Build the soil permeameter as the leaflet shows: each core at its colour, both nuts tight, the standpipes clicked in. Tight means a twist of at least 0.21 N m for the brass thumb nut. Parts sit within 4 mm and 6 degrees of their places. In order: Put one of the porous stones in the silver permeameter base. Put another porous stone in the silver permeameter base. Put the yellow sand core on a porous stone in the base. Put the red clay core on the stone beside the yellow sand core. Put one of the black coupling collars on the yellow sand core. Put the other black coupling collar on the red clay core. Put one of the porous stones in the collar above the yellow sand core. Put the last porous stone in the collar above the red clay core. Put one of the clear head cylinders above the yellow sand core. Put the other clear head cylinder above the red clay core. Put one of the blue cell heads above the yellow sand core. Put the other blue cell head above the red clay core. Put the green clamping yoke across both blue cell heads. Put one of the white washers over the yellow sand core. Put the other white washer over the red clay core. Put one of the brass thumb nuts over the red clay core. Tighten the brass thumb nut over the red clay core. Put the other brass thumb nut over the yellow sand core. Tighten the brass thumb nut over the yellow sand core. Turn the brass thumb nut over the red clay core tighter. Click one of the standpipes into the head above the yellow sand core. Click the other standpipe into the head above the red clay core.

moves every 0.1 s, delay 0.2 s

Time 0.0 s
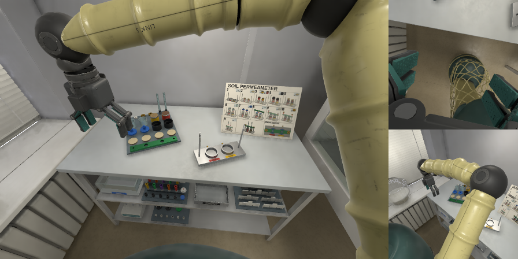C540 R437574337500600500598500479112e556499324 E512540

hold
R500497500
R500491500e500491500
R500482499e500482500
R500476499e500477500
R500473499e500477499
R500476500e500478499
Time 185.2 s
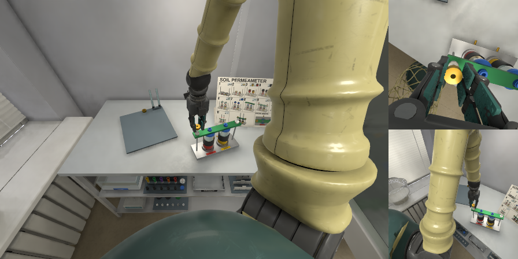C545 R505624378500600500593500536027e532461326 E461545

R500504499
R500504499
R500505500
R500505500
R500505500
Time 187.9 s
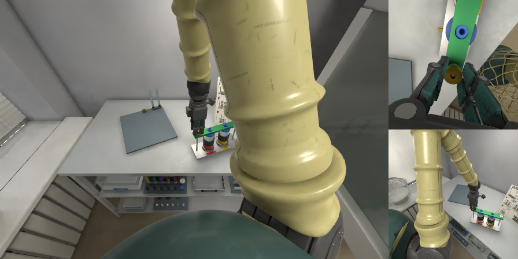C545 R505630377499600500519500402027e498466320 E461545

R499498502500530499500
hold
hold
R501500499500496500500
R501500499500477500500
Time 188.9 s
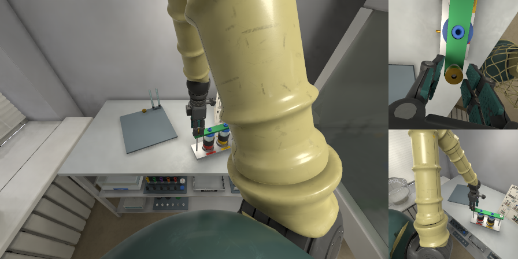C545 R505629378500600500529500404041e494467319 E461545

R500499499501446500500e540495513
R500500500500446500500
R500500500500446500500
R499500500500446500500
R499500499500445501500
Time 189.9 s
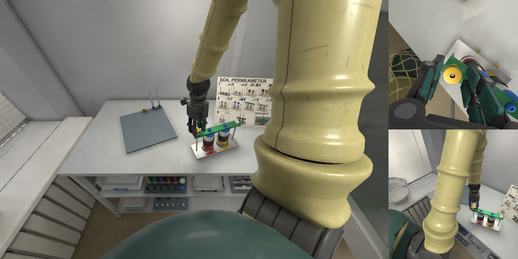C545 R504630378500600500569500572041e535465333 E461545

R500500500500446500500e546514516
R500501500500446501500
R500500499500446501500
R499500499501446500500
R499500499501445500500
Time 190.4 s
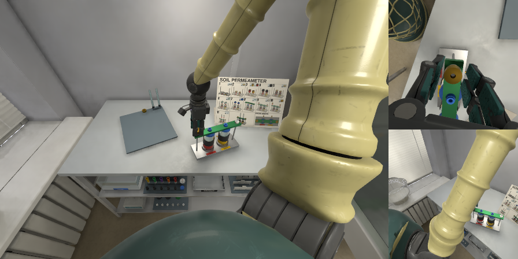C545 R505629378500600500474500596041e559471340 E461545

R499500499500445500500
R500500500500446500500
R500500500500445501500e540531515
R499500499500446501500
R499500499500446500500e532531513
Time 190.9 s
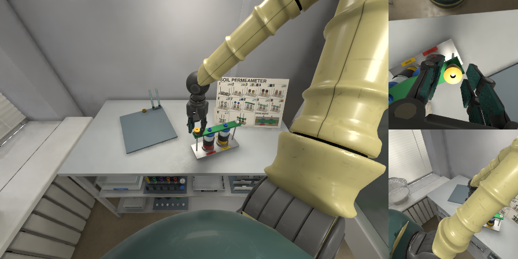C545 R504629378500600500403500526041e582484349 E461545

R499500499501446500500
R500500499500449501500
R500500499500468500500
R499500499500488500500
hold
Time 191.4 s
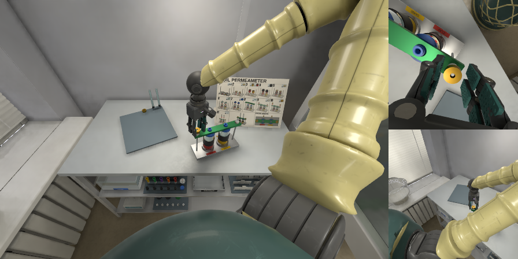C545 R505629378500600500424500435041e599500355 E461545

hold
R501499500500501500460
R502500500500506500500e503500499
R501500499500524500500
R500500499500544500500e482478492
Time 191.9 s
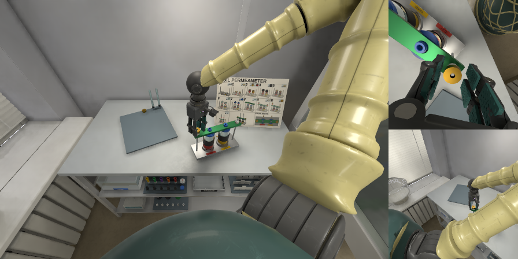C545 R505629378500600500426500433036e599501355 E461545

R499500499500554499500
R499500499500555499500e469471489
R499500499500555499500
R500500499499554499500
R500499499499555499500e460471486
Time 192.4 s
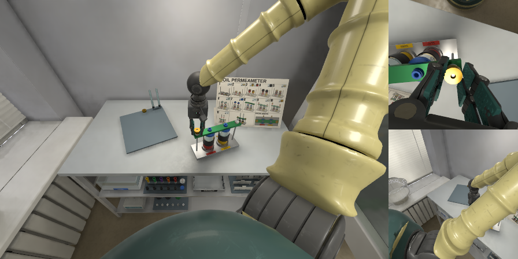C545 R505629378499600501401499512027e590490351 E461545

R500499499499555499500
R500499499499555498500
R499499500500554498500e451476484
R499499500500555498500
R500499500499556499500
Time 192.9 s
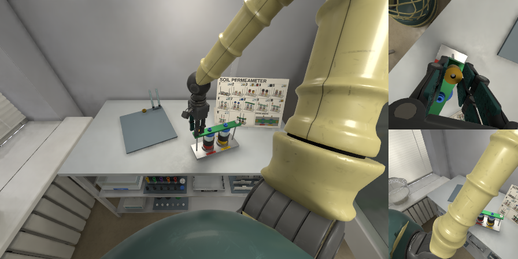C545 R505629377499600500460500591027e568475343 E461545

R500499500499555499500
R500499500499554499500
R500499500500555499500
R500499501500554499500
R500499501499554499500
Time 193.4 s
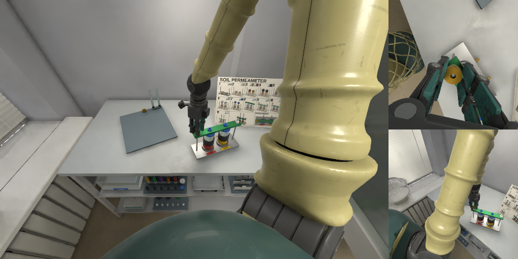C545 R505629378499600500559501581027e545466336 E461545

R500499501499555499500
R500499501500554499500
R500499501500554499500
R500499501500555499500
R501499501500555499500e464501488
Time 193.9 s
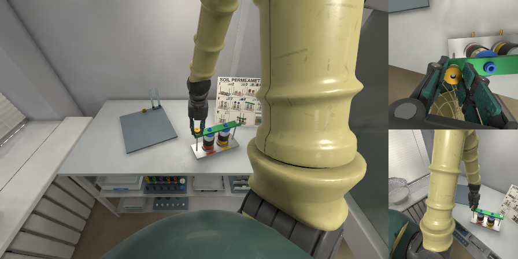C545 R505630378499600500600501491027e524464329 E461545

R501499501500554499500
R501499501499554499500
R501499502499555499500
R501498502499555498500
R501498502500554498500
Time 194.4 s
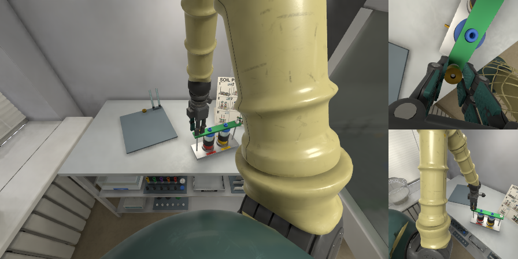C545 R505630377498600500542500409027e507465324 E461545

R501498502500551499514
R501498502500532499500
R501500500500511499500
hold
R500500499500496500500
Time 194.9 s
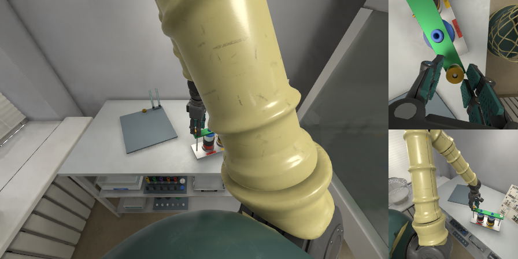C545 R505629378499600500464500407041e485470317 E461545

R500499500500477500500
R500500500500456500500
R500500500500446500500
R500500500501445500500
R499500500501445500500
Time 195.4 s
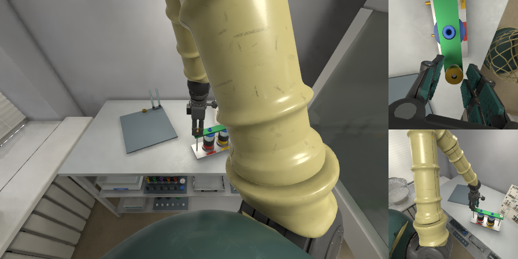C545 R505630378500600500507500400041e492468319 E461545

R498499499500445500500
R499499499500445500500e538496512
R500500500500446500500
R499500499500446500500
R499500499500445500500
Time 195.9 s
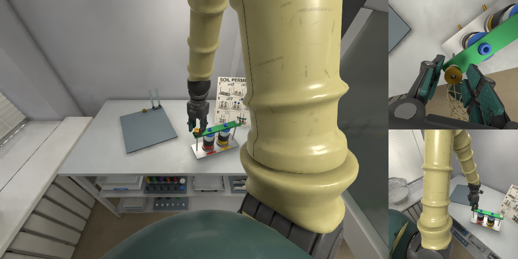C545 R505629378500600500590500456041e514464325 E461545

R499500499500446500500
R500500499500446500500
R499500499500446501500
R499500499500445501500e541506513
R500500499501445500500
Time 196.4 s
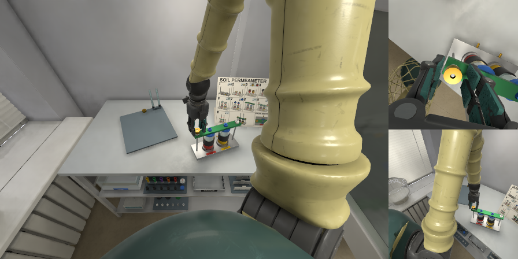C545 R505630378500600499583500555041e532464332 E461545

R500500499501446500500e541510514
R499499499500446500500
R500500499500446500500
R501501499500446500500
R500500499500445501500
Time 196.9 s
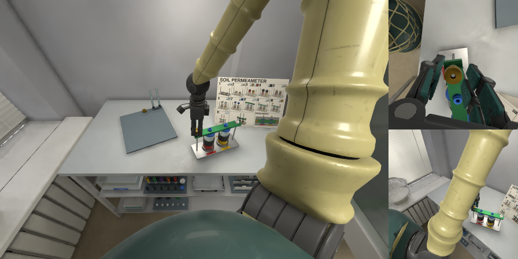C545 R504629378500600500495500600041e554469339 E461545

R500499499500445501500
R500500499501446501500
R500501499501446500500e540529515
R499500499500446500500
R499500500500445500500
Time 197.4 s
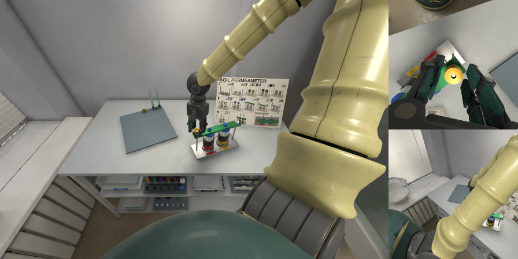C545 R505630377500600500411500546041e579482347 E461545

R500500500500445501500
R500500499500446501500e529530510
R500500499501450500500
R500500500501468500500
R499500500500489500500
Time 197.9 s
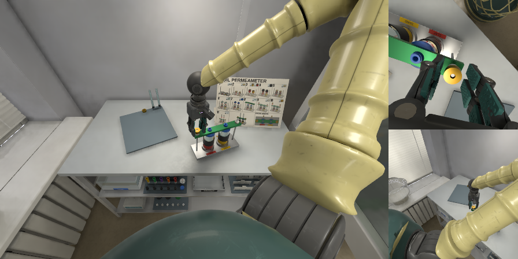C545 R505629377500600500410500456041e598498354 E461545

hold
hold
R500499499500501500460
R500499499500504500500e501501500
R499500499500523500500e493492498
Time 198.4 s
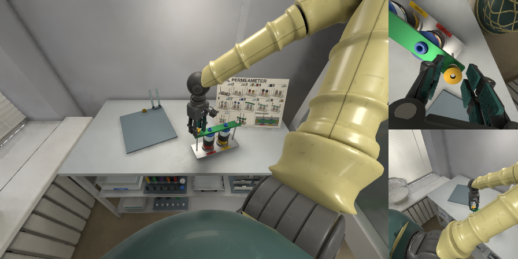C545 R505630378500600500426500433041e600502355 E461545

R499500499499544500500
R499500499499553499500e474472491
R500500499499555499500
R500500499500556499500e467470488
R500500499500555499500
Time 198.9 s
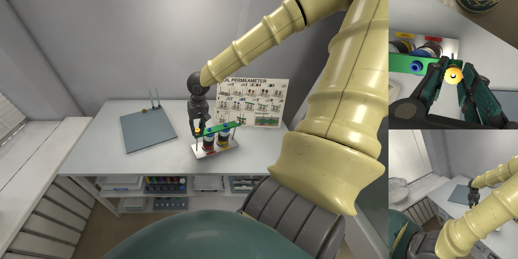C545 R505630378500600500402500480027e594495353 E461545

R500500499499555499500
R499500499499555499500
R499500499499554498500e454473485
R500500499499555498500
R500499499500555499500
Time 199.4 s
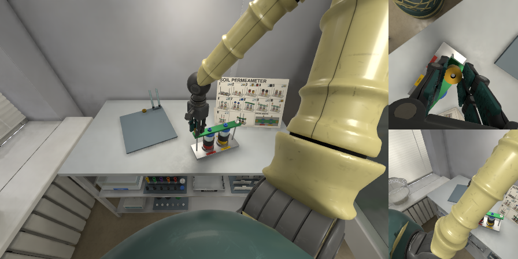C545 R505630378499600500434499575027e574479346 E461545

R500499499500555499500
R500499500499555499500
R500499500499555499500
R500499500499555499500e459491487
R500499500499555499500
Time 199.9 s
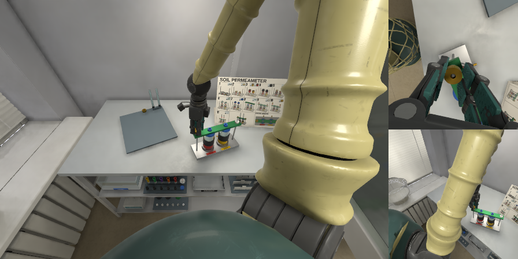C545 R505630378499600500541500591027e550468337 E461545

R500499500499555499500
R500499501499554499500
R500499501500554499500
R500499501500554499500
R500499501500554499500e465500488
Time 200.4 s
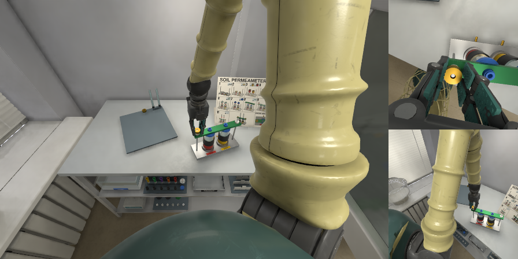C545 R505630378499600499599501511027e529464331 E461545

R500499501500555499500
R501499501500555499500
R501499501500554499500
R501499501500554499500
R501499501500555499500
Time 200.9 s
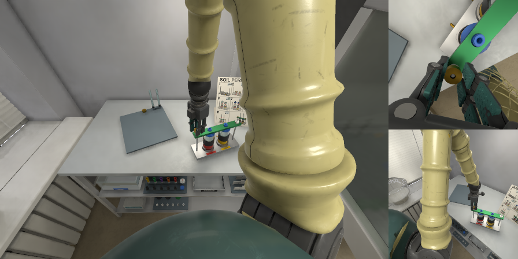C545 R505630377499600500560500420027e511464325 E461545

R501498501500555499500e455511486
R501498502500551499515
R501498502500532499514
hold
hold
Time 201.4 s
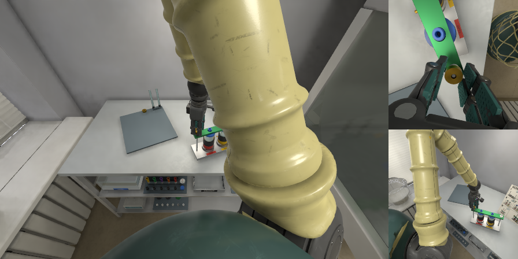C545 R505630378499600500467500405039e490469318 E461545

R500501499500496500500
R499500499500477500500
R500500499500456499500
R501500500500447500500
R500500500500446500500
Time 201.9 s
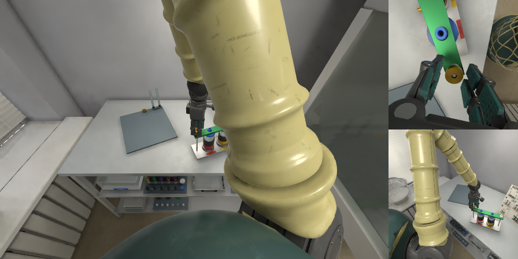C545 R505630378500600500487500401041e490469319 E461545

R499500500500445500500
R498499500500446500500
R499499499500445500500
R500500500500446500500
R499500499500446500500
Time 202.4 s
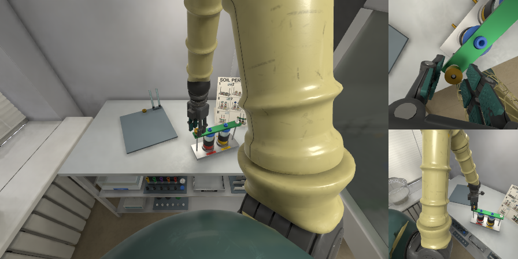C545 R505630378500600500579500439041e510465325 E461545

R499500499500446500500e537501511
R499500499500446500500
R500500499500446501500
R500500499500446501500
R499500499501446500500
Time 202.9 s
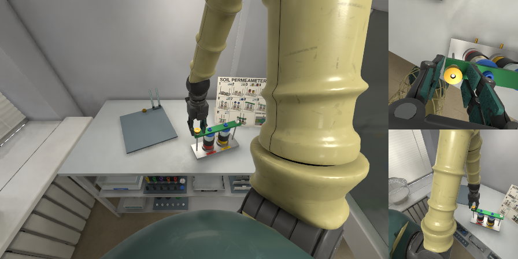C545 R505630378500600500593500538041e529464331 E461545

R499500499501447500500
R499499499500446500500
R500500499500446500500
R501500499500446500500
R500500499500446500500
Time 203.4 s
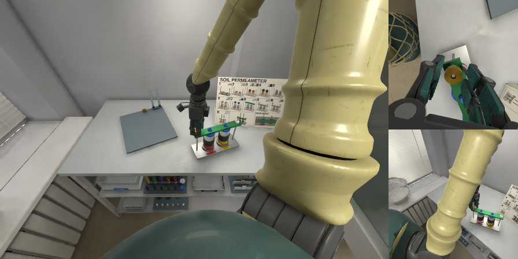C545 R505629378500600500515500599041e550468338 E461545

R499500499500446501500e549524518
R500500499500446501500
R501500499500445501500
R500500499501446500500e541530515
R499500499501446500500
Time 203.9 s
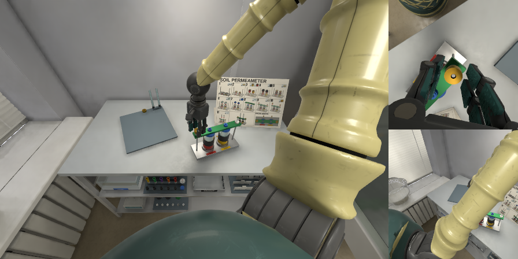C545 R505630377500600500423500563041e575480346 E461545

R499500500500445501500
R500500500500446501500
R501500500500446500500e526529510
R500500499501449500500
R499500499500468500500
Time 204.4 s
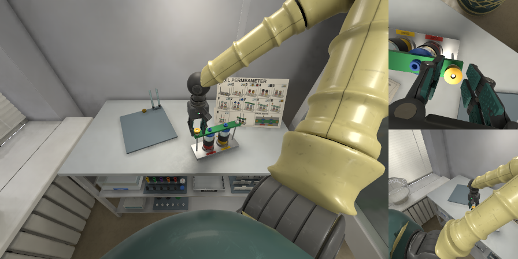C545 R505630377500600500406500466041e595496353 E461545

R499500499
R499500500500499500500
hold
R500500499500500500460
R500500499
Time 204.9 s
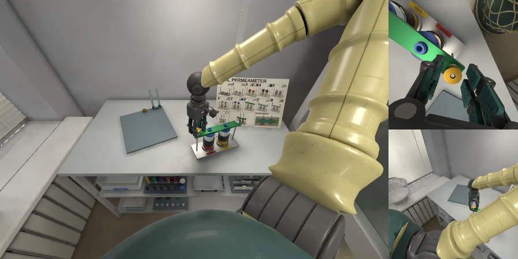C545 R505630378500600500426500433041e601503356 E461545

R499500500500504500500
R499499499500523500500e493490497
R500499499500544500500
R500499499500554499500e476473491
R499499499500555499500
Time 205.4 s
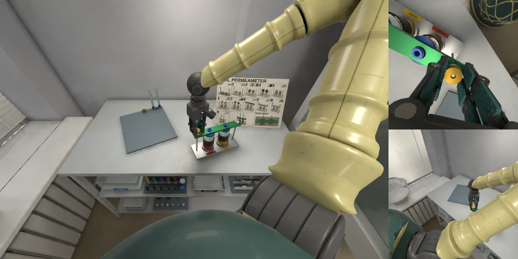C545 R505630378499600500412500452027e599501355 E461545

R499499499499555499500
R499499499499555499500e465471487
R499499499500555499500
R500499499500555498500e458471486
R499499499499555498500
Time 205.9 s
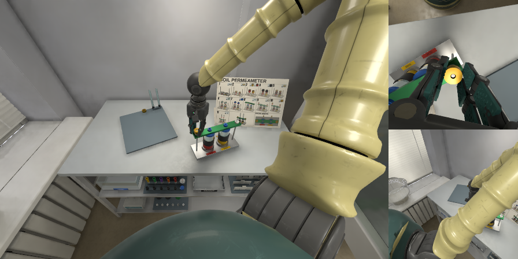C545 R505630378499600500414499551027e584486350 E461545

R499499500499555499500
R500499500499554499500
R500499500499554499500
R500499500499555499500
R500498500499555499500
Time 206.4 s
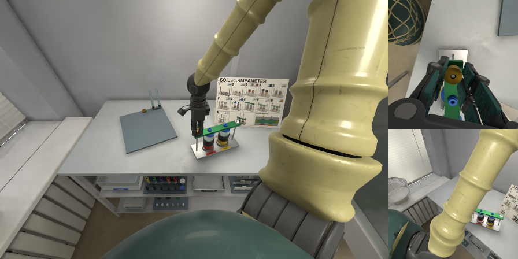C545 R505630378499600500500500600027e561472342 E461545

R500498500500555498500
R500498500500555498500
R500498501500554499500
R500498501499554499500e467496488
R500498501499554499500
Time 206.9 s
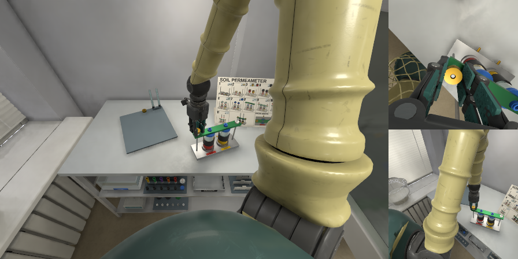C545 R505630378500600500587500550027e537465334 E461545

R500498501500555499500
R500498501501554499500
R500498501500554499500
R500498501500555499500
R500498501500554499500e464503488
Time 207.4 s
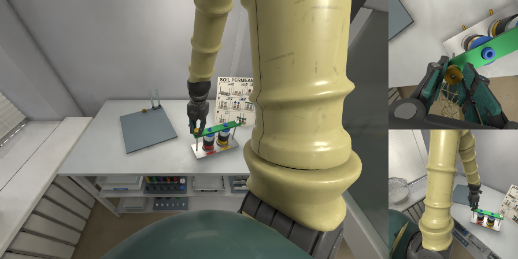C545 R505630378499600499587500451027e519464328 E461545

R500498502500554499500
R501498502500554499500
R501498502500554499500
R501498502500551499515
R501498502501531499514
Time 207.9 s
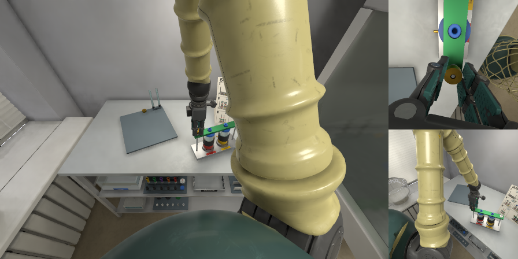C545 R505631377499600499503499400027e500466322 E461545

R500498502501511499500
hold
R501500499500496500500
R500500499500476500500
R500500500500456500500
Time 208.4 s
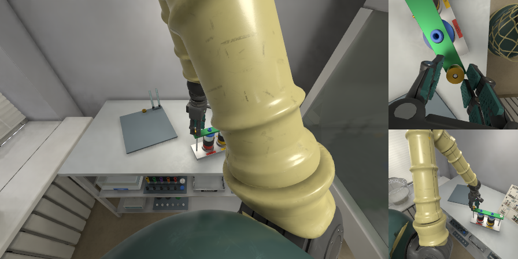C545 R505630378499600500465500406041e488469318 E461545

R500500500500447500500
R500500500500445500500
R498500499500446500500
R498500499500445500500
R499500499500446500500
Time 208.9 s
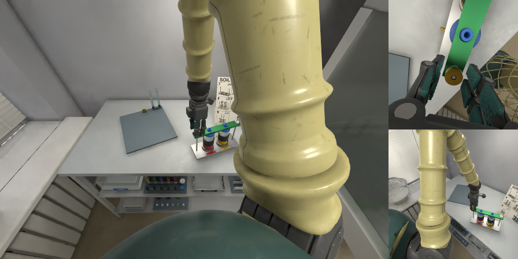C545 R505630378499600500548500412041e504465323 E461545

R500499500501446500500
R500499500501446500500e536500511
R499500499500446500500
R499500499500445500500
R499500499500446500500
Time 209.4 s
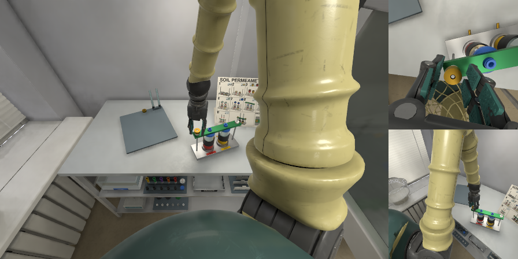C545 R505630378500600500600500496041e523464329 E461545

R499500499500446500500
R499499499500445500500
R500500499500445500500
R500500499500446501500
R500500499500446501500e546515515
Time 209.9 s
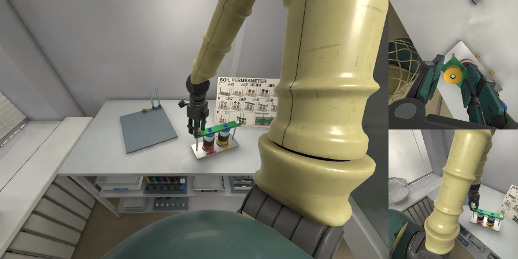C545 R504630378501600500562500579041e542466336 E461545

R500500499501446500500
R500500499501446500500e546521516
R499500499500446500500
R500500499500447501500
R501500499500446501500
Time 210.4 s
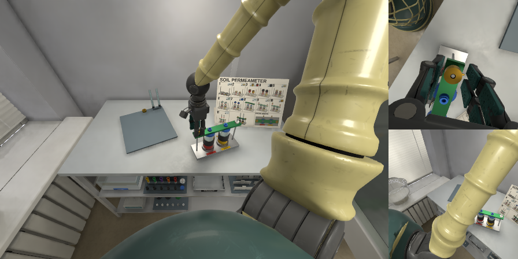C545 R505630378500600500454500589041e567475344 E461545

R500500499500445500500
R499500499500445500500e536531514
R500500500501446501500
R500500500501445501500
R500500499500445500500e526529511
